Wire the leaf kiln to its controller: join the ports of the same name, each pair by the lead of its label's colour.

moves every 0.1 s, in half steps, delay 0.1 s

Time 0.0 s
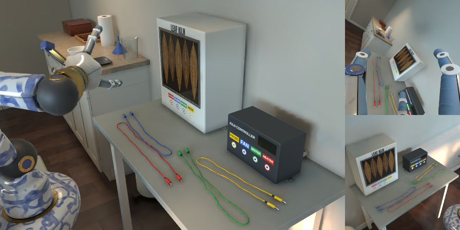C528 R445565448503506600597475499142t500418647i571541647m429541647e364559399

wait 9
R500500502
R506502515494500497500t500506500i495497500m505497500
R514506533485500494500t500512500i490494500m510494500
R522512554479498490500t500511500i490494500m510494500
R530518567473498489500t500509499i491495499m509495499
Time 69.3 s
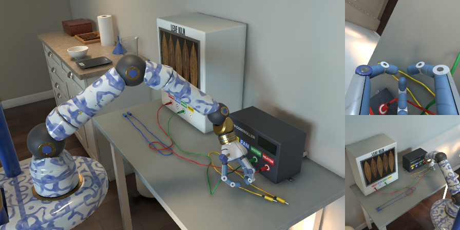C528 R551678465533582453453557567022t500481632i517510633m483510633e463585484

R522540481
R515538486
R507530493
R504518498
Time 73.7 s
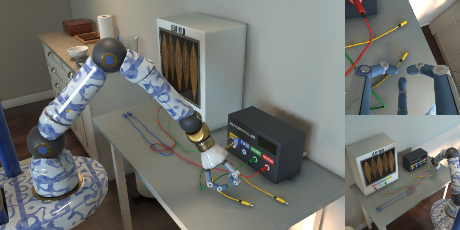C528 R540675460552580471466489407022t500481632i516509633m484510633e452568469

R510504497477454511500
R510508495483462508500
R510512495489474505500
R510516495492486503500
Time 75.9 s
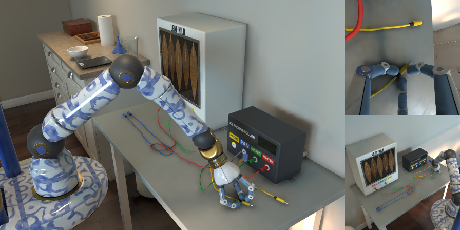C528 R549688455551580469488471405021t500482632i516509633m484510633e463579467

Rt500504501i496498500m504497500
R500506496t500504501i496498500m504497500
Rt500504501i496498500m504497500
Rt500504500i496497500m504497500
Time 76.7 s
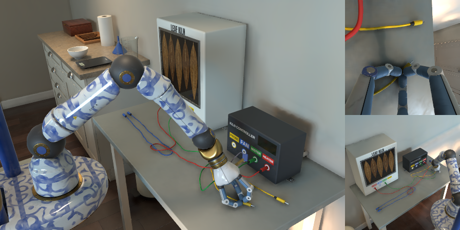C528 R549688455551580469488470405006t500489633i509505633m490506634e463579467

R500502500i496498497
R500492500t500505497
R498478500m506495495
R494466503t500506496m507494494
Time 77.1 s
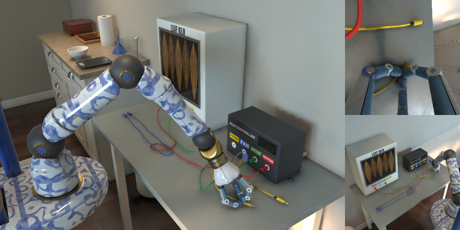C528 R549688455551580469488470405003t500490633i506504630m491506633e463579467

R490464505t500506496i496498498m508494494
R491470507t500507496i495497497m509494493
R491478507t500507495
R494488503t500508495i494496496m510493492
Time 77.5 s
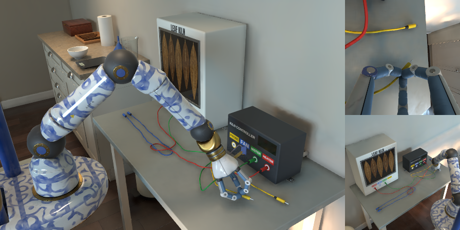C528 R547681456551580468489470405002t500490633i505503630m492506633e459575466

R498496500t500508494i493496495m511492491
hold
hold
R498496502
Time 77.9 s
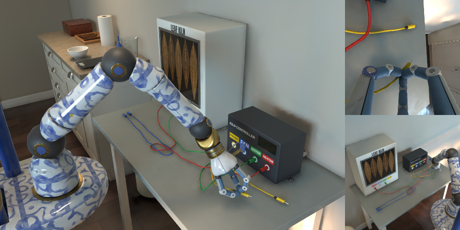C528 R547679456551580468489470405001t500490633i505503630m492506633e458573465

R493480507500496500500
R484462518500488500500
R472454541500476500500i494496496
R467456568500466500500
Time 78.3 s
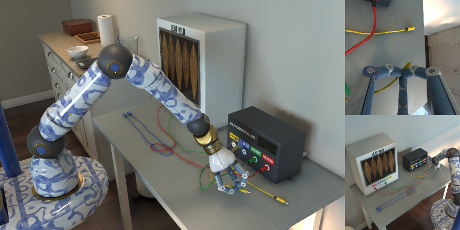C528 R545675458552580470492470405001t500490633i505503630m492506633e455570465

R467474588500456500500
R469494600502448500500t500509494i493496495m512492490
R471502604502444500500t500510493i492495494m513491489
R469502602502444500500i491495493m513491488
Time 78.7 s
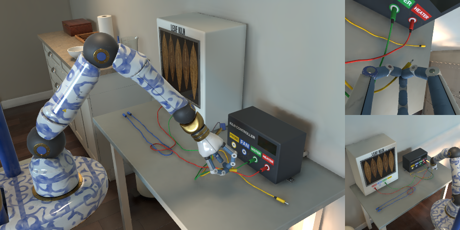C528 R538669477559580488523469408001t500490633i505503630m492506634e446563467

R469502602502446502500t500511492
R473506602502446502500
R487514598502452500500
R506522590502460500500e527524525
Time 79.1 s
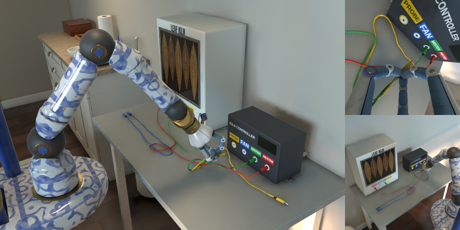C528 R531670500559580514559469425001t500491633i505503630m492507634e444562470

R528524569502472500500e524530554
R537522548500484500500e521532564
R535516528500492500500e516528551
R528510517t500509494i493495495m512491490e512520533
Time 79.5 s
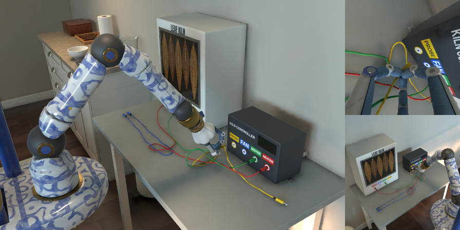C528 R536675516554580526574470440001t500491633i505503630m492507634e449568480

R517504508t500508494i494496496m510492491e508512515
Rt500508495m510492492e502502502
R500498500
hold
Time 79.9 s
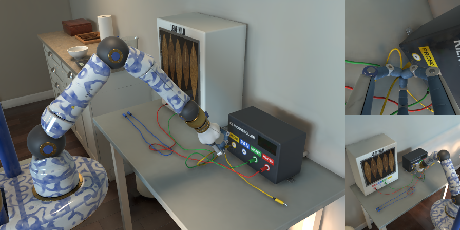C528 R539677519554580527575470441001t500491633i505503630m492507634e451571485

R500502500
R504510504502498496500
R511502507505498493500
R514490502505498493500t500509494m511492491
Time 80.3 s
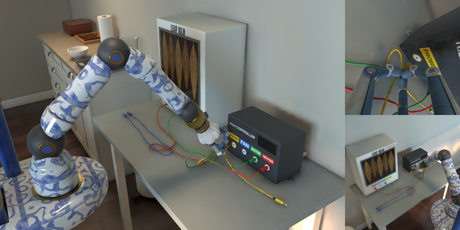C528 R539678520555579528575469441001t500491633i505503630m492507634e453571480

R512494503t500508494m510492491
R510504501
R510508501
R508504501
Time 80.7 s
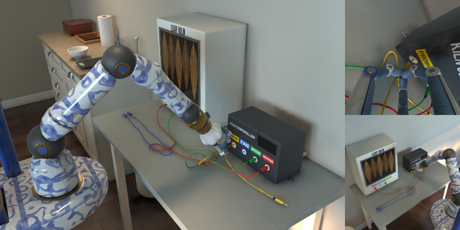C528 R542677520557577530574468441001t500491633i505503630m492507634e457573471

R506498503
R504498504
Rt500509494m511492491
Rt500510493i492495494m512491489
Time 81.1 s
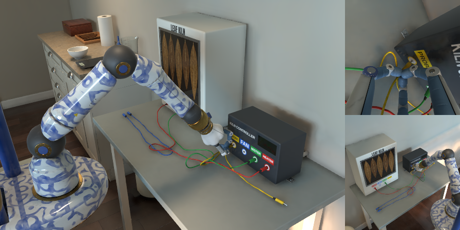C528 R544677520557577530574468441001t500491633i505503630m492507634e458574473

Ri491495493m513490488
R502500502t500512491i489494491m515489486
R508502503i489493491m516489486
R513502507m516489485
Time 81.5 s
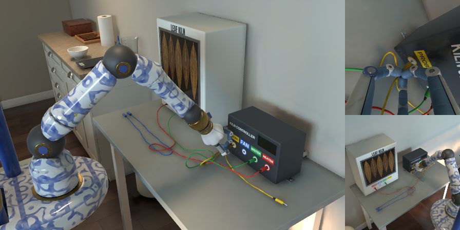C528 R544677520557577530574468441001t500491633i505503630m492507634e458574474

R515500508t500513491i489493491
R517498508
R521502510
R521502510e495512545
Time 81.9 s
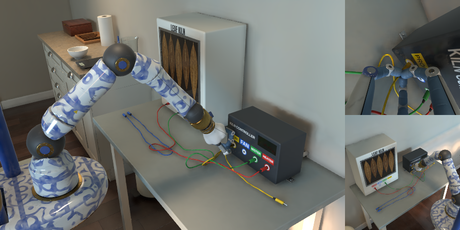C528 R546677521556577530574468441001t500491633i504503630m492507634e456575481

Re496510535
R517502508
R510504503e505504493
R504504500e508500481
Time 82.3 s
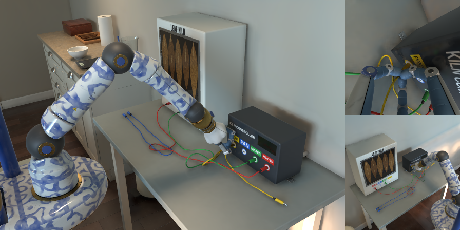C528 R546677522556577530575469441001t500489633i503502629m490506634e455575486

R500504498e507498475
R496504496e507498473
Re506500481
R498502496
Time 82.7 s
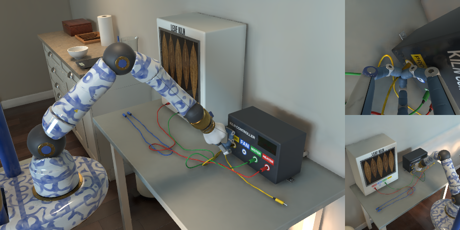C528 R546677522557577530574468441000t500491633i504503630m491507634e456574481

Rt500513490i489493490
hold
Ri489493491
Rt500507493i494496494m511491489
R498500496t500498497i504502500m500497495
R495500494t500491499i511506502m493502498e501498490
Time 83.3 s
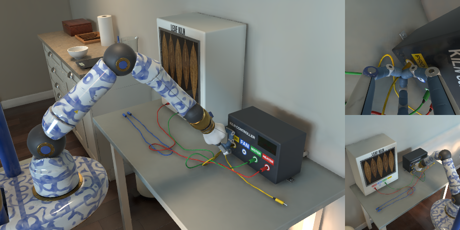C528 R545677521557577530574468441001t500491633i504503630m492507634e456574480

R491496495t500490500i512506503m491503499e500494482
R483480488t500492501m491504501
R473464477500502500500i504502501m496502501e465464496
R466448451498506502500e441452514
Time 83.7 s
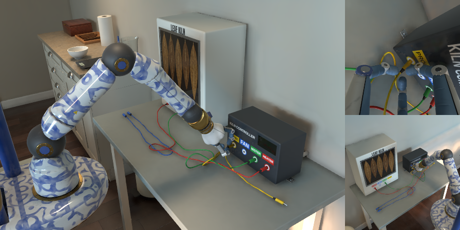C528 R544676520557577530574468441020t500481633i515508632m485509632e455572477

R472442427498510502500t500501500e435452517
R504464405498516504500t500501500e465476510
R538490391498520504500e504504504
R554508385496522504500
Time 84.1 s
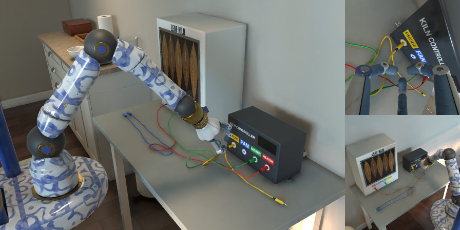C528 R540665505558577525570469436022t500481633i516509632m483510633e445564478

R556506385496522504500
R558506385498522504500
R558508387498522504500
R557510395498520502500
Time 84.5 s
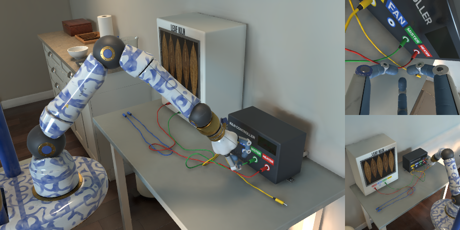C528 R552667479558580515560471425022t500481632i516509633m483510633e452569478

R552516408498516502500
R549530432498512502500
R544540461498510500500
R532540482
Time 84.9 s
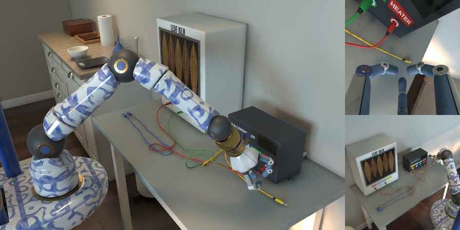C528 R564671459557582507551472419022t500481632i516509633m483510633e462579475

R520530496500502498500
R510516501
hold
hold
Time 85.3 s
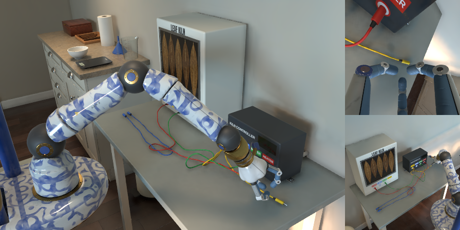C528 R569678457557582505549471418022t500481632i516509633m483510633e467586474

hold
R516514502
R532530502
R532540502500500502500
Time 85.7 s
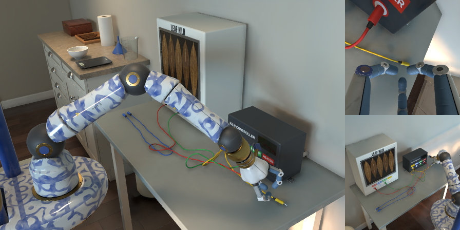C528 R572680457557582505549471418022t500481632i516509633m483510633e468588474

R523538504
R512530503
R506520499
R500510500
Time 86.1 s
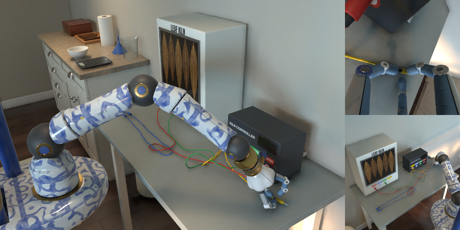C528 R576687457557582505549472417022t500481632i516509633m483510633e473597474

hold
Rt500499501
hold
Rt500498501
